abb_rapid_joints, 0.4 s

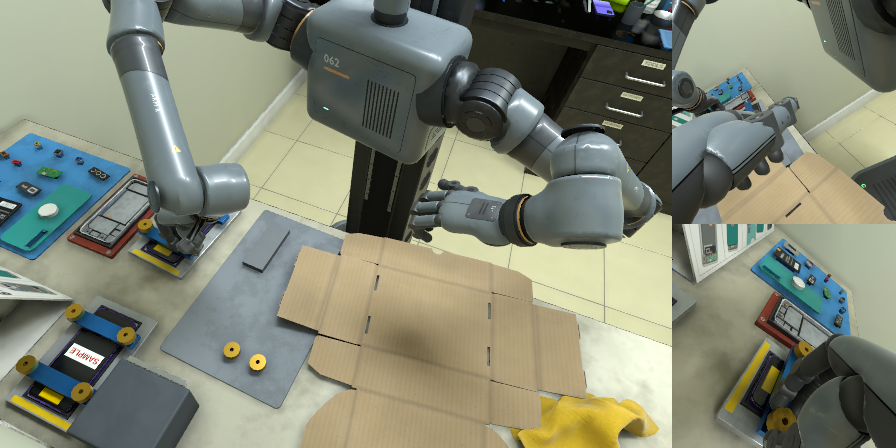R joints 110 43 -110 92 -85 94 -34, 509 -117 870, -1 0 -100, 11 -99 0, 17, tips 17 30 123, 25 63 124, 6 65 124, -13 41 61. L joints -12 67 45 134 137 -103 -30, 297 288 1003, -20 -11 -97, -12 99 -9, 0, tips 67 -95 79, 27 -81 105, 6 -85 111, -16 -79 106. Torso joints 546. Camera 755 349 1516, -55 -33 -77, -57 82 5
T_ROB_R: MoveAbsJ [109.8,43.4,-110.3,92.3,-84.8,93.9,-34.1], vmax, fine, tool0;
T_ROB_R: g_MoveTo 17.2;
T_ROB_R: Set_thumb [16.7,30.5,122.8];
T_ROB_R: Set_index [25.0,62.8,124.2];
T_ROB_R: Set_middle [5.6,65.4,124.3];
T_ROB_R: Set_ring [-13.3,40.6,61.1];
T_ROB_L: MoveAbsJ [-12.2,67.5,45.3,133.8,136.5,-103.3,-30.0], vmax, fine, tool0;
T_ROB_L: g_MoveTo 0.0;
T_ROB_L: Set_thumb [67.2,-94.8,79.5];
T_ROB_L: Set_index [27.2,-81.1,104.8];
T_ROB_L: Set_middle [5.6,-84.7,111.2];
T_ROB_L: Set_ring [-15.8,-78.9,105.9];
Set_torso [545.6];

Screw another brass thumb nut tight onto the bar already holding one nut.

T_ROB_R: MoveAbsJ [105.8,40.2,-109.6,81.2,-73.4,101.3,-17.4], vmax, fine, tool0;
T_ROB_R: g_MoveTo 2.0;
T_ROB_R: Set_thumb [19.1,47.5,117.3];
T_ROB_R: Set_index [23.9,54.2,121.7];
T_ROB_R: Set_middle [5.6,55.3,120.2];
T_ROB_R: Set_ring [-13.3,41.2,58.2];
T_ROB_L: MoveAbsJ [-12.3,67.3,45.6,133.9,136.6,-103.4,-29.9], vmax, fine, tool0;
T_ROB_L: Set_thumb [66.6,-95.1,79.3];
T_ROB_L: Set_index [27.7,-80.7,105.2];
T_ROB_L: Set_middle [5.6,-84.9,111.2];
T_ROB_L: Set_ring [-15.8,-79.0,105.2];
